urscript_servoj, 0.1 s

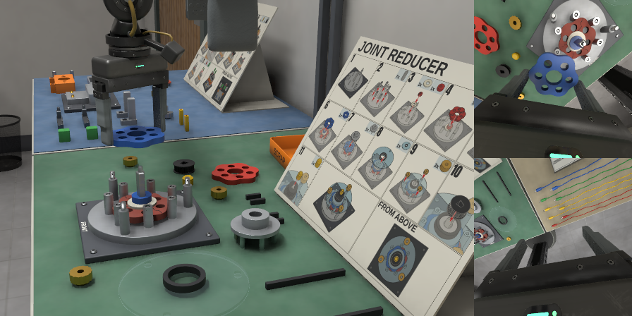R joints 143 32 -131 90 -84 42 134, 517 -350 370, 0 0 -100, 0 -100 0, 110. L joints 111 33 -115 120 -70 9 120, 458 234 128, 0 0 -100, -82 -58 0, 90. Torso joints 745. Base. Camera 479 -656 398, 15 93 -34, 99 -16 1
servoj([2.4944, 0.5655, -2.2924, 1.5720, -1.4647, 0.7399, 2.3322]) # right
rq_move(0) # right
servoj([1.9400, 0.5844, -2.0112, 2.1020, -1.2193, 0.1521, 2.0895]) # left
rq_move(47) # left
set_torso([0.745])
set_base([0.000, 0.000, 0.0000])

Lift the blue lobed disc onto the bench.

servoj([2.4936, 0.5669, -2.2927, 1.5729, -1.4639, 0.7384, 2.3325]) # right
servoj([1.9558, 0.7117, -2.0547, 2.1059, -1.2325, 0.1381, 1.9608]) # left
rq_move(71) # left
set_base([0.000, 0.000, -0.0002])
